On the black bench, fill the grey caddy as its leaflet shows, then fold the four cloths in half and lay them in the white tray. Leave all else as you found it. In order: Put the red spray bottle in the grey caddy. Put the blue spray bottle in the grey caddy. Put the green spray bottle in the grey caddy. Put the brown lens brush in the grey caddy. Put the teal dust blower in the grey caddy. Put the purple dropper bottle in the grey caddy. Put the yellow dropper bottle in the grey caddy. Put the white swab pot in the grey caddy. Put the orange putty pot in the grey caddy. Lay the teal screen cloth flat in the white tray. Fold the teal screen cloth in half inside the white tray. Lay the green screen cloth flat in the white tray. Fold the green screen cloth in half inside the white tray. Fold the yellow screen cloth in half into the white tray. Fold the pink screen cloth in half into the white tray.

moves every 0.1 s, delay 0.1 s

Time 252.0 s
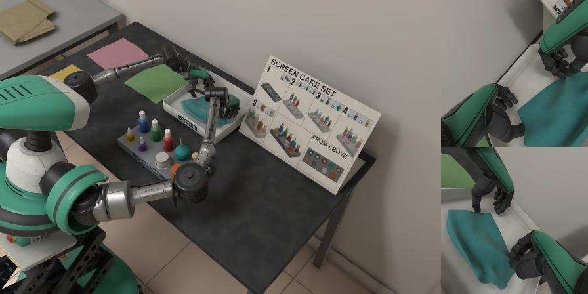C549 R500776532496600500539502592000t515544622i521557625m504555624r487553622l472555609e479740427 L481775562502600496411500455044t515482624i521424625m504424625r488423622l472421609e379737525

R500494500
hold
hold
hold
R500499499501499501500 L501500499i500501500
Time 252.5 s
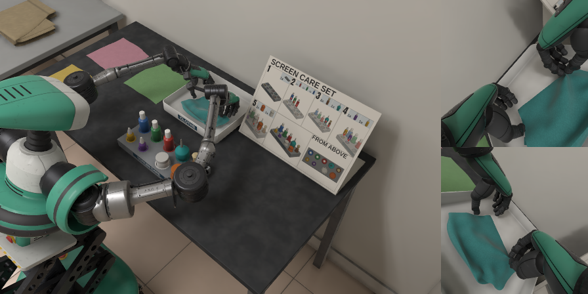C549 R500774533496600500538502592000t515544622i521557625m504555624r487553622l472555609e479740427 L481775562502600496411500455044t515482624i521424625m504424625r488423622l472421609e379737525

R500500499501497503500 L501500497500499500500t500499500i500502500m500502500r500501500l500501500
R501501499502495505500 L502500496500497501500t500495500m500501500
R500502500502494506500 L502500496499496501500t500498500i500502500m500502500r500502500l500502500
R500502499503494506500 L503500495499497501500t500497500i500502500r500502500
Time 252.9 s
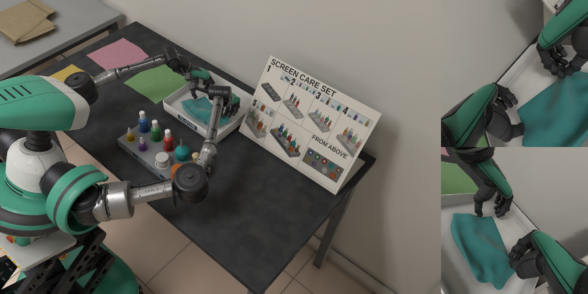C549 R500774532492600501535502594000t515544622i521557625m504555624r487553622l472555609e479740427 L482775561502600496411500454041t515481624i521425625m504425625r488424622l472422609e380737524

R500501500503494506500 L502500495500497501500t500501500i500501500m500502500
R501501500502495505500 L501501496500498501500m500501500l500501500
R500500500502496503500 L501502498t500501500
R500500500501498502500 L501504499
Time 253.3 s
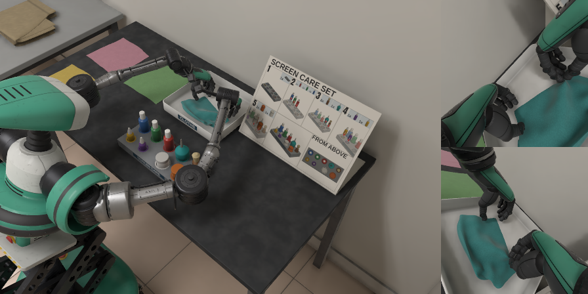C549 R500775533483598504526501597000t515544622i521557625m504555624r487553622l472555609e479743427 L482775560500600495414498450038t515480624i521427625m504427625r488426622l472424609e382737521

L500504499500499500500
L499504500
L499503500500500500500
L500503500
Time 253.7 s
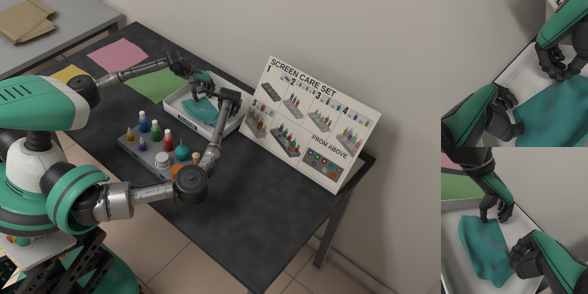C549 R500775533481598504525500597000t515544622i521557625m504555624r487553622l472555609e479743428 L483777559500600495414498449038t515480624i521427625m504427625r488426622l472424609e382738521

L500502500
R500500499
hold
Lm500499501
hold
Lt500498500i500502500m500501501r500502500l500502500
L499501499t500495499m500500501r500506500l500506500
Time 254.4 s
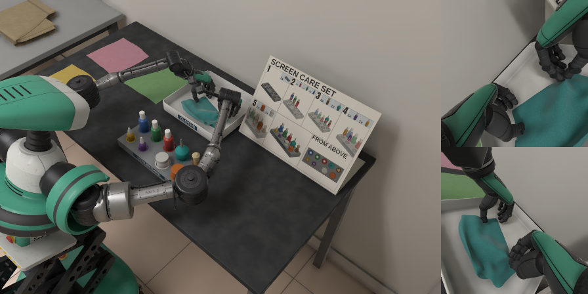C549 R500775532481598504525500597000t515544622i521557625m504555624r487553622l472555609e479743428 L483778559501600495414498449038t515480624i521427625m504427625r488426622l472424609e382738521

L498501499t501489498i500505499m500502500r500506500
L497502499t501484496i500509498m500504499r500505500l500505500
L497502498t501486497m500505499r500503500
L497501498t501488497i500507499m500505499r500503500l500503500
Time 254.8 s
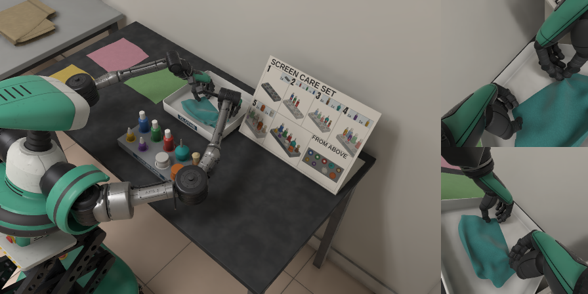C549 R500775532481598504525500597000t515544622i521557625m504555624r487553622l472555609e479743428 L482778559501600495414498449019t516467622i521435624m504430624r488432622l472431609e381738523

L497500498t500494499m500504500r500503500l500503500
Lt500494499i500505500m500504500r500503500l500504500
L498500499t500498500m500503500r500504500l501504500
L498500498t501493498i500506498m500505499r500504500l501504500
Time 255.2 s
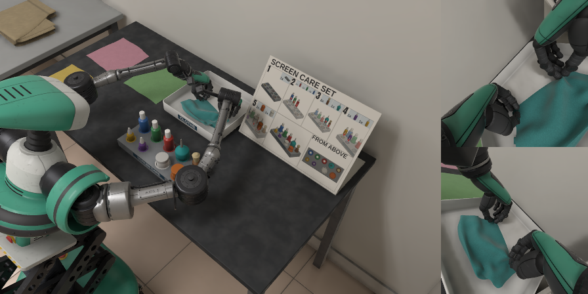C549 R500775532481598504525500597000t515544622i521557625m504555624r487553622l472555609e479743428 L481778559500600495414498449004t516457620i521441624m504435624r488436622l472435609e379739526

L497499499i500505498m500505499r500504500l500503500
L497499499t501494498i500504499r500503500l500503500e496496505
L498499499i500504499m500503500r500503500
Lt500496499l500502500
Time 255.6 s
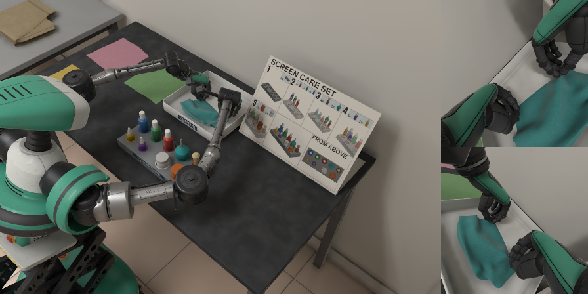C549 R500775532481598504525500597000t515544622i521557625m504555624r487553622l472555609e479743427 L480778558500600495414498449000t517454619i521444623m504441623r488441622l472439609e377738528

Lt500498500i499504500r500502500l500502500
Lt499514505i500495502m500497502r500496500l500496500
Li500495502l500496500
L499499499i500494502
L499499499i500496501
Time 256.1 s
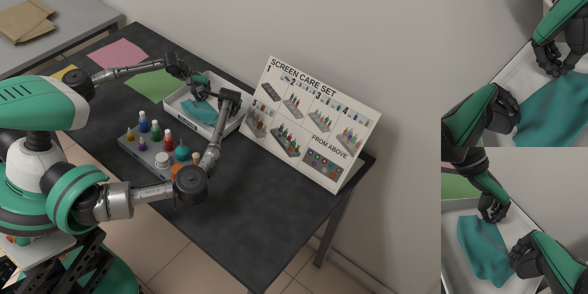C549 R500775532481598504525501597000t515544622i521557625m504555624r487553622l472555609e479743427 L480778558500600495414498449008t516463623i521441625m504440624r488439622l472437609e377738529

L500498500i500496500m500499500r500499500l500499500
L500495500t500501500i500497500
L500493500t500501500i500499500m500499500l500499500
L499492500i500501500
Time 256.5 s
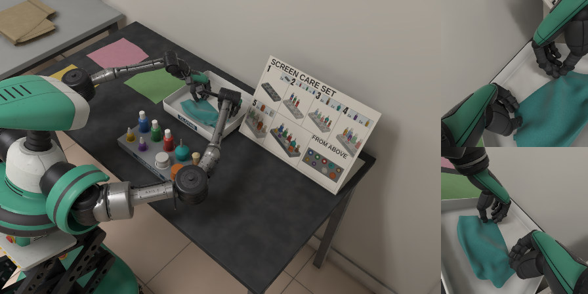C549 R500775532481598504525501597000t515544622i521557625m504555624r487553622l472555609e479743428 L480777558500600495414497449015t515468624i521437625m504438625r488438622l472436609e377737529

L498492500t500503500i500499500m500497500r500497500l500497500
R499496500500501499500 L495490501499499497500
R499493500501501499500 L492488502497499494500t500503500i500498500m500497500r500497500l500497500
R498488500501501499500 L490486503496499493500t500503500i500497500m500497500r500497500l500497500
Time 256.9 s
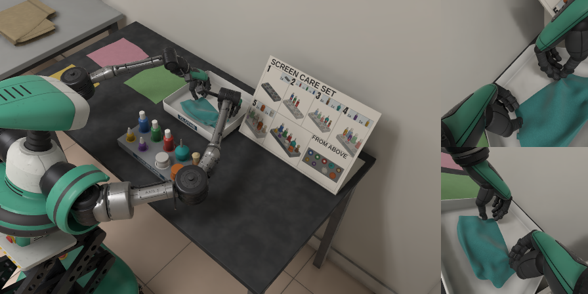C549 R500775532482598504525500597000t515544622i521557625m504555624r487553622l472555609e479743427 L479774558502600494414499449019t515470624i521436625m504436625r488435622l472433609e375736530

R499485500501502498500 L490486503496499493500t500503500
R499484501501502498500 L490487503497499493500t500504500i500497500m500497500r500497500l500497500
R499484500501502498500 L490487503497499493500
R498485501501502498500e499491497 L490487503496499493500t500504500i500496500m500496500r500496500l500496500
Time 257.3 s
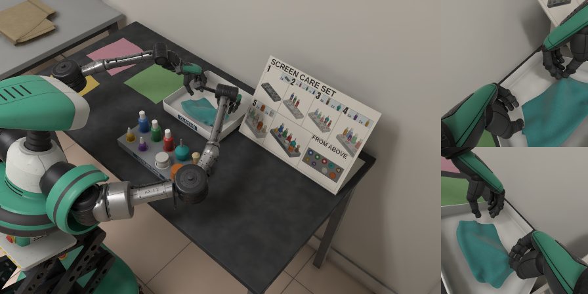C549 R500769533484599506528498596000t515544622i521557625m504555624r487553622l472555609e479741427 L476768559512599490415505447026t515474624i521433625m504433625r488432622l472430609e366735539

R498484500501503498500 L490487502496499493500t500502500i500497500m500498500
R498484500501502498500 L490487502496499493500t500504500i500496500m500496500r500496500l500496500
R498484500501502498500 L490488502496499494500m500498500
R498484501501502498500 L492490502497499495500t500504500i500497500m500497500r500497500l500497500e486498508
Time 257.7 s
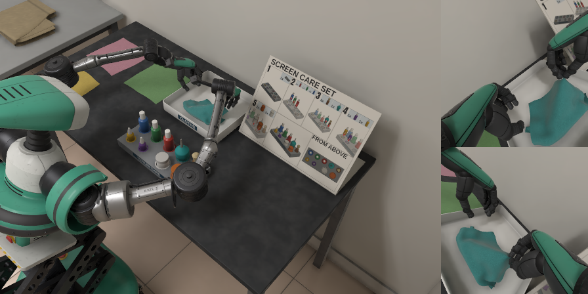C549 R499762533487599508531496595000t515544622i521557625m504555624r487553622l472555609e478738426 L472763560523596485417511446033t515477624i521429625m504429625r488428622l472426609e357736545

R498484501501502498500 L495492502498499496500t500502500
R499482500501503498500 L497495501
R499480500502503499500 Lm500499500
R498479500502503499500
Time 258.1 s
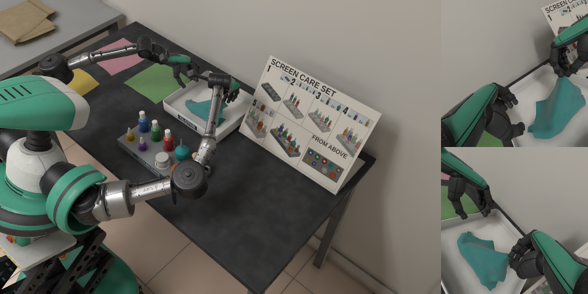C549 R499757533490599510533494594000t515544622i521557625m504555624r487553622l472555609e478735427 L470759561528594482418514444039t515480624i521426625m504426625r487425622l472423609e353735547

R498480500502503498500
R499480500502503498500
R499480500502503498500
R499480500501503498500e497488500
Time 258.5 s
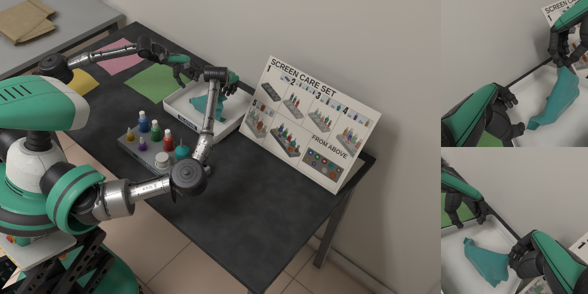C549 R498748534493599513537490592000t515544622i521557625m504555624r487553622l472555609e478732427 L470759561528594482418514444040t515481624i521426625m504426625r487425622l472423609e353735547

R498480500501503499500
R498479500502503499500
R498480500502502498500
R499480500502503498500
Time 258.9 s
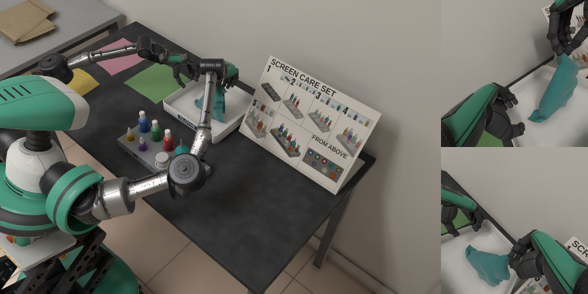C549 R498740534495599515541488590000t515544622i521557625m504555624r487553622l472555609e477728427 L470759561528594482418514444040t515481624i521426625m504426625r487425622l472423609e353735547

R499480500502503499500
R499484500501502499500
R498488500501502499500
R499493500
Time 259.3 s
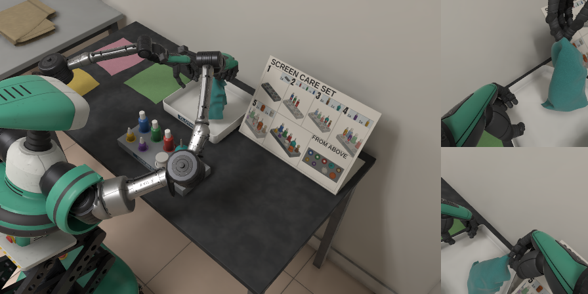C549 R498731534498598518544484588000t515544622i521557625m504555624r487553622l472555609e475725429 L470759561528594482418514444040t515481624i521426625m504426625r487425622l472423609e353735547

hold
R500500500
hold
hold
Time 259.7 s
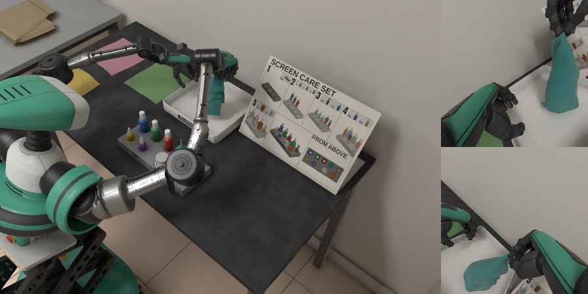C549 R498729534499598519545484588000t515544622i521557625m504555624r487553622l472555609e475725429 L470759561528594482418514444040t515481624i521426625m504426625r487425622l472423609e353735547

hold
hold
hold
hold
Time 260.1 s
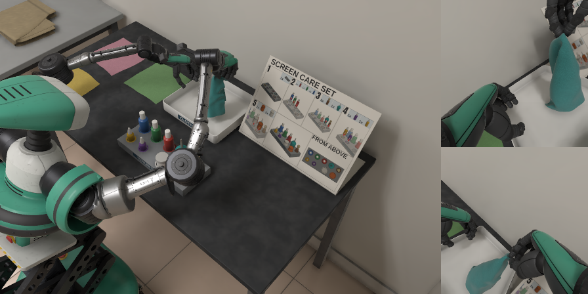C549 R497730535499598519545484588000t515544622i521557625m504555624r487553622l472555609e475725429 L470759561528594482418514444040t515481624i521426625m504426625r487425622l472423609e353735547

hold
hold
hold
hold
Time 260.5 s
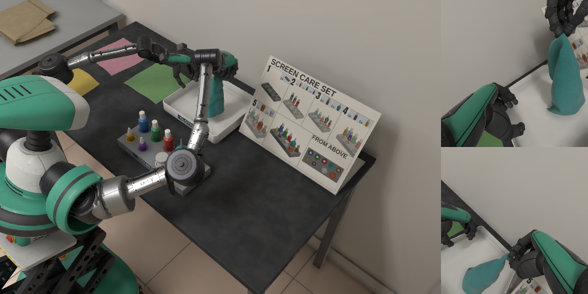C549 R498730535499598519545484588000t515544622i521557625m504555624r487553622l472555609e475725429 L470759561528594482418514444040t515481624i521426625m504426625r487425622l472423609e353735547

hold
hold
hold
hold
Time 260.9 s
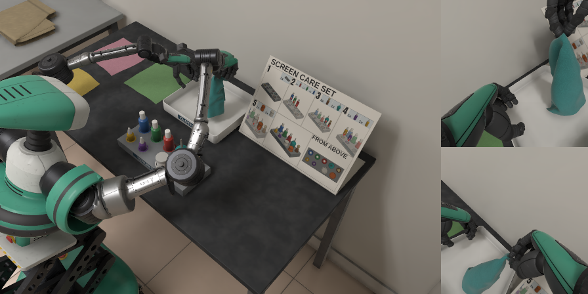C549 R498730534499598519545484588000t515544622i521557625m504555624r487553622l472555609e475725429 L470759561528594482418514444040t515481624i521426625m504426625r487425622l472423609e353735547

hold
hold
hold
hold
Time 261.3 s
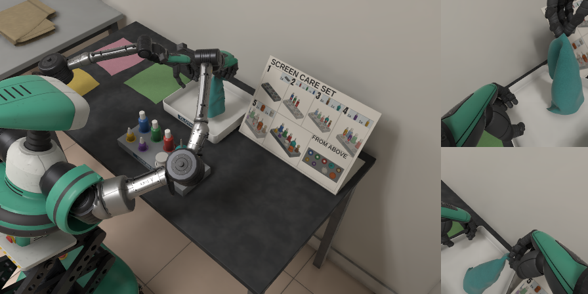C549 R498730534499598519545484588000t515544622i521557625m504555624r487553622l472555609e475725429 L470759561528594482418514444040t515481624i521426625m504426625r487425622l472423609e353735547

hold
hold
hold
hold
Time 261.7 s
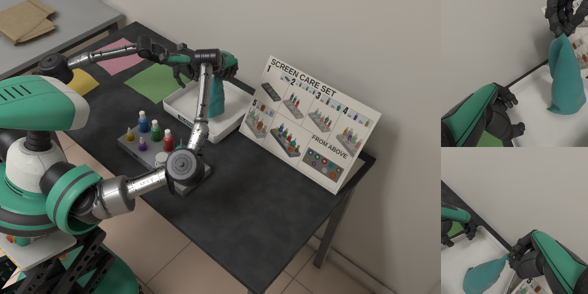C549 R498730534499598519545484588000t515544622i521557625m504555624r487553622l472555609e475725429 L470759561528594482418514444040t515481624i521426625m504426625r487425622l472423609e353735547

hold
hold
hold
hold
R499498500500497499500 L499499501498501499500
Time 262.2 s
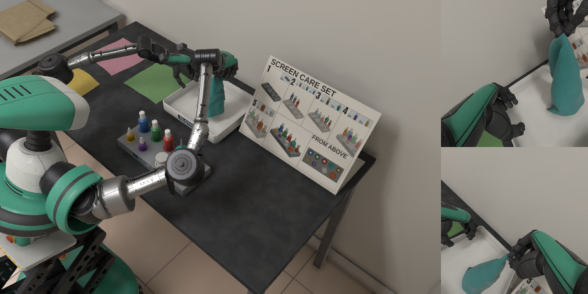C549 R498730534499598519545484588000t515544622i521557625m504555624r487553622l472555609e475725429 L470759561528594482418514444040t515481624i521426625m504426625r487425622l472423609e353735547

R498496500499493499500 L499498501497501498500r500501500l501501500
R497494500499490499500 L498497502496502497500t500495500i500503500m500501500
R497492500498488499500 L497496502494503497500t500498500i500502500m500502500r500502500l500502500
R497492500498486499500 L497495503493504497500t500497500i500502500m500501500
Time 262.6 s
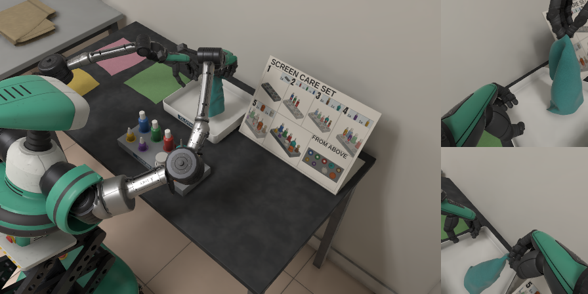C549 R497728534499598518535484592000t515544622i521557625m504555624r487553622l472555609e475725430 L469758561531592477417514445037t515478624i521427625m504426625r488426622l473424609e352737548

R496492500498486499500 L497495503494504496500t500492499i500504500m500503500r500502500l500502500
R497492500498486499500 L497495503494503496500t500499500i500501500m500500501
R497491500498486498500 L497495503493503496500t500496499i500503499m500502499r500502500
R496491500499486498500 L497495503493503496500t500504501i500499500m500501500l500501500
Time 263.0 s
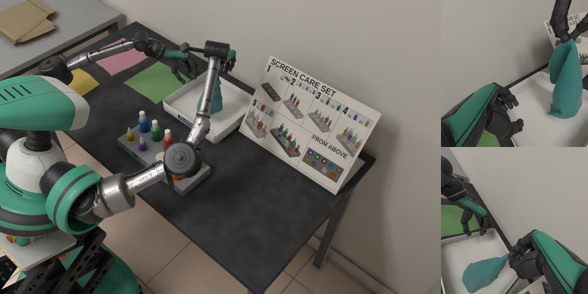C549 R496725535497599514515487598000t515544622i521557625m504555624r487553622l472555609e473723434 L468756562534588467415513448030t515474624i521430625m504428626r488428622l472426609e351739549

R497492500498486499500 L496495503494503496500t500502500l500502500
R497492500498486499500 L497495503494504496500t500498500i500501500r500501500
R496492500498487498500 L497496503494504496500t500500501i500501500m500502500
R497492500498487498500 L498497502494503497500t500497500i500502500m500501500
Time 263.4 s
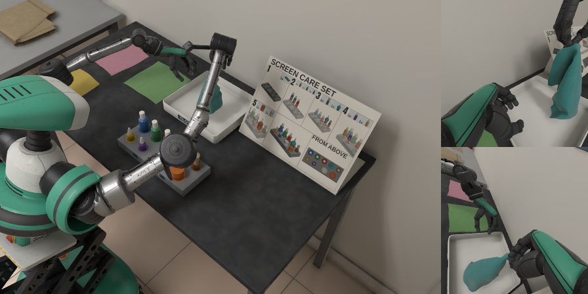C549 R494722535497599511495489599000t515544622i521557625m504555624r487553622l472555609e470721441 L467754563537582456413513452030t515474624i521431625m504429625r488430622l472428609e350742549

R497491500498486498500 L498497501496502498500t500502500i500500501m500501500
R497491501498486499500 L499498500498501499500
R496492500498487499500 Lt500502500i500499500
R496494500499491499500e467480527
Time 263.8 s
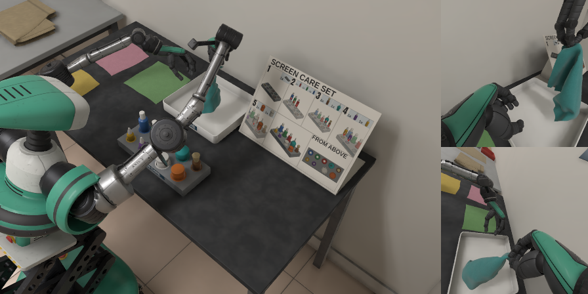C549 R494719535497600508477491597000t515544622i521557625m504555624r487553622l472555609e463715450 L467753563538579452413513453030t515475624i521431626m504430625r488430622l472428609e351744549

R498497499500496499500e472485520
R499499498e483491512
Re494497505
hold
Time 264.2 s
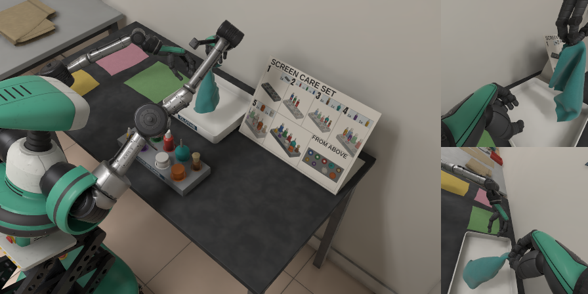C549 R493718535497600507469492595000t515544622i521557625m504555624r487553622l472555609e451709458 L467753563538579452413513453030t515476624i521430625m504430625r488430622l472428609e351744549

hold
hold
hold
L500501499
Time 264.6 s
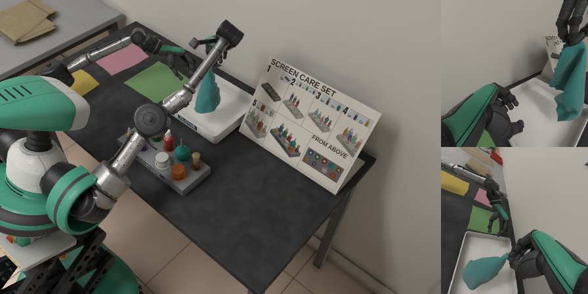C549 R493718534498600507469493595000t515544622i521557625m504555624r487553622l472555609e451709458 L467753563538579452413513453030t515476624i521430625m504430625r488430622l472428609e351744549

hold
hold
hold
hold
L501499498499498499500
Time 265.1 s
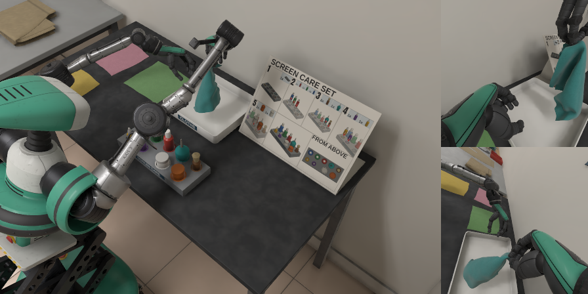C549 R493718534497600507469493595000t515544622i521557625m504555624r487553622l472555609e451709459 L467753563538579452413513453030t515476624i521430625m504430625r488430622l472428609e351744549

L502499496497495498500e492500502
L503499493495492497500e489500504
L503498491494490496500
L504499490494489496500
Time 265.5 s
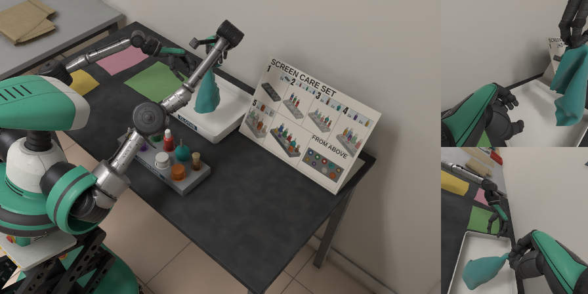C549 R493717535498600507469493595000t515544622i521557625m504555624r487553622l472555609e450708459 L468753562543576451416513447030t515476624i521430625m504430625r488430622l472428609e348744550

L505499490494489496500
L505499489493489496500
L504498489493489496500
L504498489493489495500
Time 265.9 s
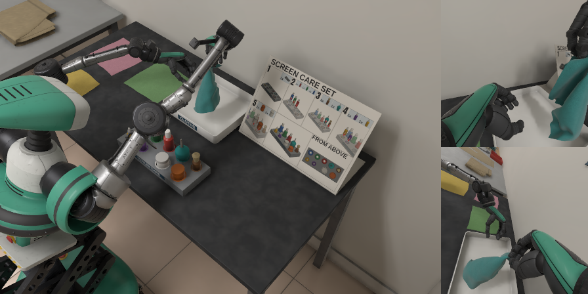C549 R493718534497600507469493595000t515544622i521557625m504555624r487553622l472555609e450708459 L470753557555569452427512433030t515476624i521430625m504430625r488430622l472428609e344744552

L505499490493489495500
L505500490493488496500
L505499489494488497500t500501500l500499500
L505498489494489496500e502498499
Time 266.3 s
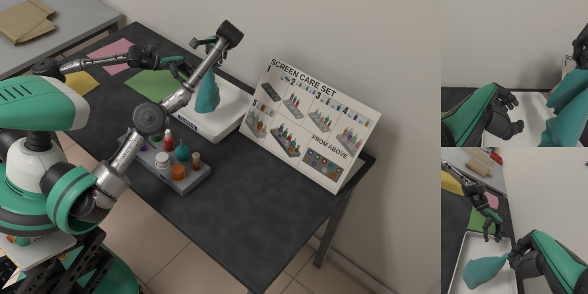C549 R493718535498600507469493595000t515544622i521557625m504555624r487553622l472555609e450708459 L473752553567560456440509421030t515476624i521430625m504430625r488430622l472428609e342744553

L505498489493489496500
L505499489493489496500
L505500490493489496500
L504499491494491496500
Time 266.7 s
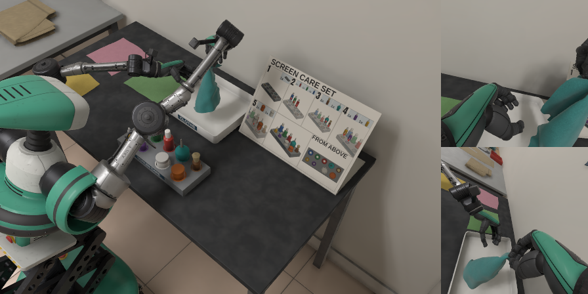C549 R493718534498600507469493595000t515544622i521557625m504555624r487553622l472555609e450708459 L475751549575553462452505412031t515477624i521430625m504430625r488430622l472427609e344745552

L503498493496493497500
hold
L500500499
hold
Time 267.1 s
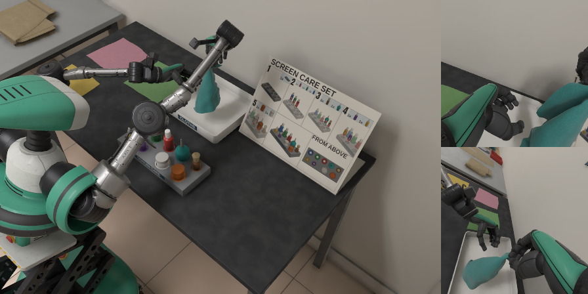C549 R493718534498600507469493595000t515544622i521557625m504555624r487553622l472555609e450708459 L477751546582547468463500407031t515477624i521430625m504430625r488430622l472427609e346747551

hold
L502500499
L505499497
L509499495
L512500495t500499500l500501500
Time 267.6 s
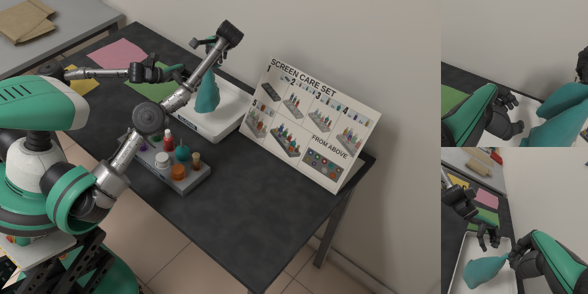C549 R493718534498600507469493595000t515544622i521557625m504555624r487553622l472555609e450708459 L478751546582547468463500407031t515477624i521430625m504430625r488430622l472427609e347747551

L513500495
L513500494e512497495
L512499494e512496494
Re505503498 L512500495i500501500e512498494
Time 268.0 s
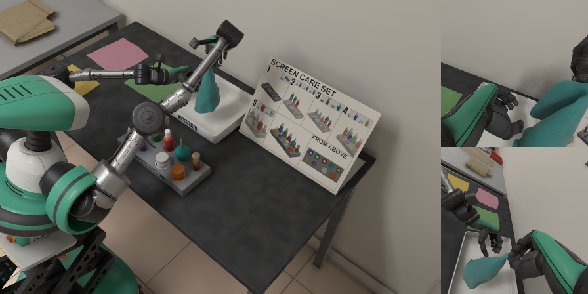C549 R493718535498600507469493595000t515544622i521557625m504555624r487553622l472555609e450708459 L483751544582547467463500407030t515476624i521430625m504430625r488430622l472428609e352747549

L513498495e512498493
L513501494t500499500r500501500l500501500
L513499494m500501500
L512500494i500501500m500501500r500502500l500502500
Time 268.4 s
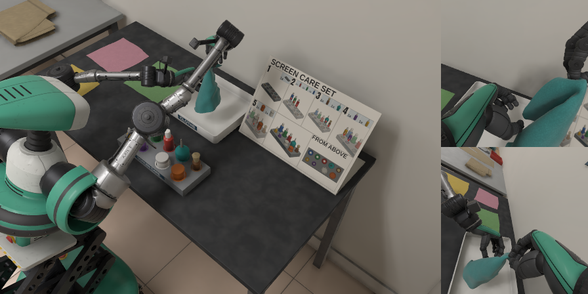C549 R493718534497600507469493595000t515544622i521557625m504555624r487553622l472555609e450708459 L488751542582547467463500407030t515476624i521431625m504430625r488430622l472428609e357746546

L512500495r500501500l501500500
L512499495
L510499495
L507499496
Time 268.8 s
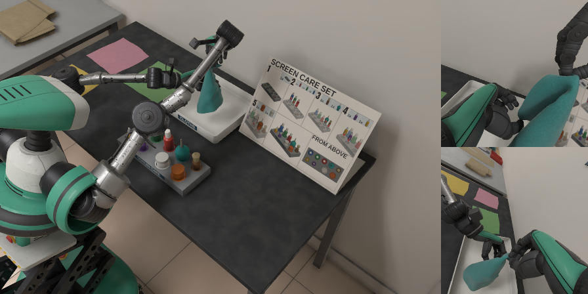C549 R493718534498600507469493595000t515544622i521557625m504555624r487553622l472555609e450708459 L494752539582547468463500407028t515475624i521432625m504431625r488432622l473429609e363746542

Ll499500500
L501500499
hold
hold
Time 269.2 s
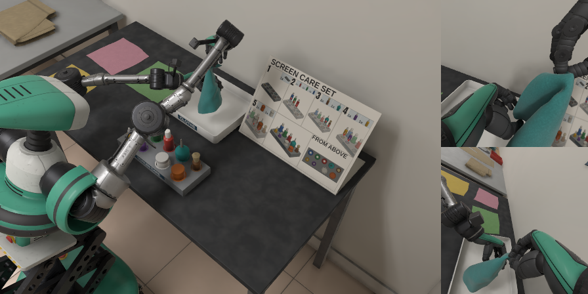C549 R493718534498600507469493595000t515544622i521557625m504555624r487553622l472555609e450708459 L496752538582547468463500407028t515475624i521432625m504431625r488432622l472429609e364746541

L500499500
hold
hold
hold
hold
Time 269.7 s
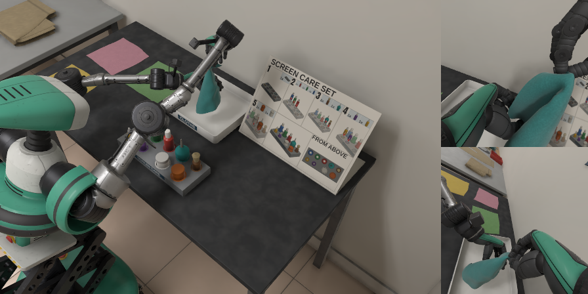C549 R493718534498600507469493595000t515544622i521557625m504555624r487553622l472555609e450708459 L496752538582547468463500407028t515475624i521432625m504431625r488432622l472429609e365746541

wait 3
L499498500t500497500i500503500m500503500r500503500l500503500
L499496500t500496499m500501499r500506500l500506500
Lt500498500m500502500r500502500l500502500
L500498499m500500501r500504500l501504500
Lt501493499i500504499m500502500r500503500l501504500
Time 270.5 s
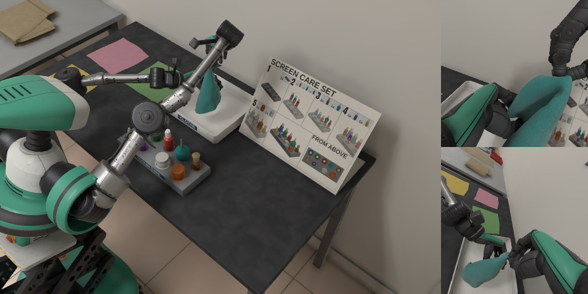C549 R493718534498600507469493595000t515544622i521557625m504555624r487553622l472555609e450708459 L496751539582547468463500407023t515472624i521435625m504433625r488435622l472433609e364745541

Lt500499500i500502500m500502500r500501500l500502500
Lt500498500r500502500l500502500
Lt500492498i500504499m500503499r500503500l500503500
Lt499500500i500501500m500501500r500501500l500500499
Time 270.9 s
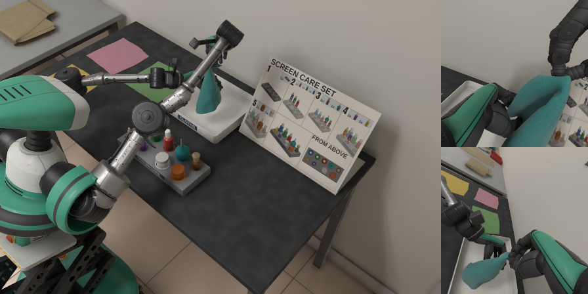C549 R493718534498600507469493595000t515544622i521557625m504555624r487553622l472555609e450708459 L496751538582547468463500407018t516469624i521437625m504435625r488438622l472436609e365745541

Lt500495499i500504499m500502500r500503500l500503500
Lt500503502i500500501r500500499l500501500
Lt500502501i500499500m499500500r500502500l500502500
Lt500494498i500503499m500502499r500502500l500502500
